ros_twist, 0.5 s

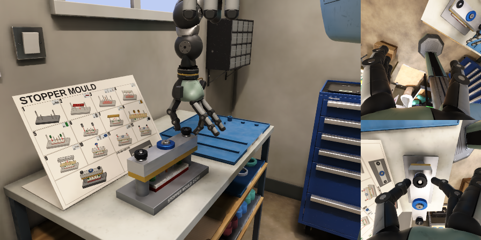R 453 -123 145, 1 0 -100, -93 36 -1, 43, tips 0 -31 145, 23 103 129, 0 30 147, -23 103 129. L 372 241 446, 0 0 -100, 0 -100 0, 126, tips 0 76 145, 23 -74 147, 0 -74 147, -23 -74 147. Base. Camera 355 640 418, 15 -94 -31, -99 -15 1

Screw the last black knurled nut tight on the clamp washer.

right_twist: {linear: {x: 0.001, y: -0.002, z: 0.000}, angular: {x: -0.03, y: 0.01, z: 2.06}}
right_gripper: {position: 0.043}
right_thumb: {thumb_x: 0.000, thumb_y: 0.000, thumb_z: 0.000}
right_index: {index_x: 0.000, index_y: 0.000, index_z: 0.000}
right_middle: {middle_x: 0.000, middle_y: 0.000, middle_z: 0.000}
right_ring: {ring_x: 0.000, ring_y: 0.000, ring_z: 0.000}
left_twist: {linear: {x: 0.000, y: 0.000, z: 0.000}, angular: {x: 0.00, y: 0.00, z: 0.00}}
left_gripper: {position: 0.126}
left_thumb: {thumb_x: 0.000, thumb_y: 0.000, thumb_z: 0.000}
left_index: {index_x: 0.000, index_y: 0.000, index_z: 0.000}
left_middle: {middle_x: 0.000, middle_y: 0.000, middle_z: 0.000}
left_ring: {ring_x: 0.000, ring_y: 0.000, ring_z: 0.000}
cmd_vel: {linear: {x: 0.000, y: 0.000}, angular: {z: 0.000}}
